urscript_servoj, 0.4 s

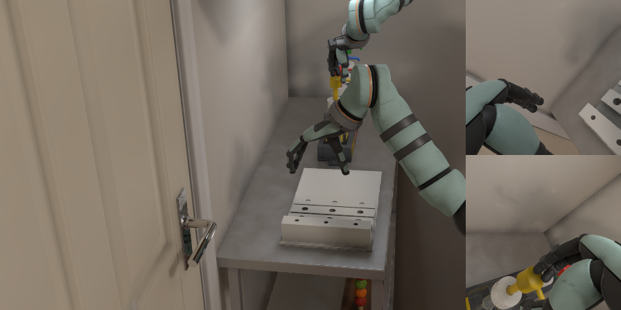R joints 94 35 -88 83 101 -118 157, 567 -128 222, 4 -5 -100, 63 -77 7, 31, tips 13 17 104, 20 61 106, 6 61 105. L joints 27 27 2 115 66 -127 64, 490 293 190, 0 1 -100, -100 -9 0, 81, tips 13 10 103, 18 -89 104, 3 -89 105. Torso joints 338. Base. Camera 121 1466 828, 38 -81 -44, -92 -39 -7
servoj([1.6342, 0.6183, -1.5382, 1.4427, 1.7642, -2.0531, 2.7421]) # right
rq_move(156) # right
set_thumb([0.013, 0.017, 0.104]) # right
set_index([0.020, 0.061, 0.106]) # right
set_middle([0.006, 0.061, 0.105]) # right
servoj([0.4783, 0.4675, 0.0370, 2.0033, 1.1449, -2.2217, 1.1219]) # left
rq_move(0) # left
set_thumb([0.013, 0.010, 0.103]) # left
set_index([0.018, -0.089, 0.104]) # left
set_middle([0.003, -0.089, 0.105]) # left
set_torso([0.338])
set_base([0.000, 0.000, 0.0000])

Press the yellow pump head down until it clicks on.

servoj([1.6186, 0.6121, -1.5408, 1.4344, 1.7441, -2.0390, 2.7365]) # right
set_thumb([0.013, 0.018, 0.104]) # right
set_index([0.020, 0.062, 0.106]) # right
set_middle([0.006, 0.062, 0.105]) # right
servoj([0.4803, 0.4672, 0.0357, 1.9993, 1.1430, -2.2197, 1.1206]) # left
set_base([0.000, 0.000, 0.0003])
